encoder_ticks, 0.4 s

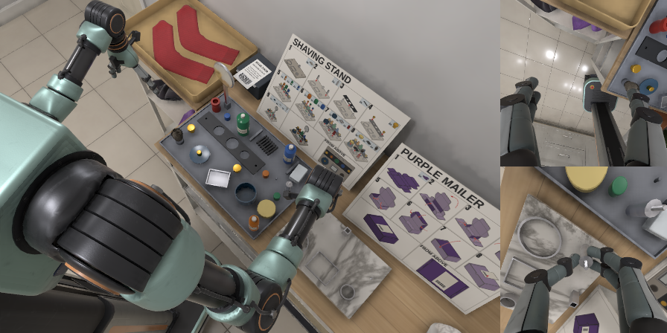R joints -2 26 82 26 -81 -23, 395 -409 65, 0 0 -100, 94 33 0, 9, tips 0 -13 144, 12 13 146, -12 14 146. L joints 14 -1 92 -1 -106 90, 491 231 189, 0 0 -100, 0 -100 0, 126, tips 0 75 145, 12 -74 147, -12 -74 147. Torso joints 918. Base. Camera 62 -400 1032, 36 20 -91, 47 -88 0
2020,2343,2986,2348,1128,1792,9,0,-13,144,12,13,146,-12,14,146,2210,2036,3096,2036,838,3072,126,0,75,145,12,-74,147,-12,-74,147,918,0,0,2048

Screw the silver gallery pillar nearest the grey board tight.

2019,2340,2991,2342,1126,2357,0,0,10,132,12,-4,138,-12,-7,137,2209,2036,3097,2036,838,3072,126,0,75,145,12,-74,147,-12,-74,147,918,0,0,2048
